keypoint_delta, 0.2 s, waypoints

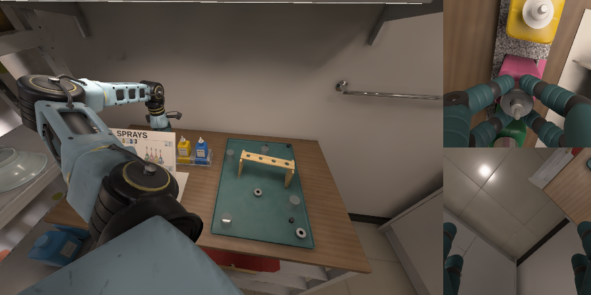R 505 252 40, 0 100 0, -58 0 82, 112, tips 19 -66 131, 19 66 131, -19 66 131, -19 -66 131. L -251 485 575, 0 100 0, 9 0 -100, 3, tips 19 9 130, 19 -10 130, -19 -10 130, -19 10 130. Base. Head 55 43. Camera 606, 0 68 73, 100 0 0

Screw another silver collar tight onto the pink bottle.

R500500500i500500500m500500500r500500500 L500500500498500505503500496t499492496i500515493m500514494r500486493 B500500500
